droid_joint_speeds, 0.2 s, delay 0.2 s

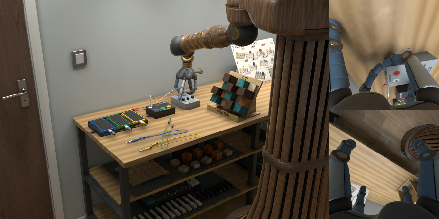R joints 101 83 -89 134 86 -96 -57, 412 -497 283, 0 0 -100, 0 100 0, 195, tips 0 -110 179, 109 0 179, 0 109 179, -109 0 179. L joints 19 72 -98 53 80 -81 87, 807 162 29, -11 9 -99, -64 -77 0, 5, tips 0 10 163, 139 0 163, 3 -15 164, -140 0 163. Torso joints 405. Base. Camera -1331 1165 938, 85 -34 -39, -38 -93 -1

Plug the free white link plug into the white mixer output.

[0.00, 0.00, 0.00, 0.00, 0.00, 0.00, 0.00, 0.00, 0.000, 0.000, 0.000, 0.000, 0.000, 0.000, 0.000, 0.000, 0.000, 0.000, 0.000, 0.000, 0.00, 0.00, 0.00, -0.01, 0.00, 0.00, 0.00, 1.00, 0.000, 0.000, 0.000, 0.000, 0.000, 0.000, 0.000, 0.000, 0.000, -0.007, 0.000, -0.007, 0.000, 0.000, 0.000, 0.00]
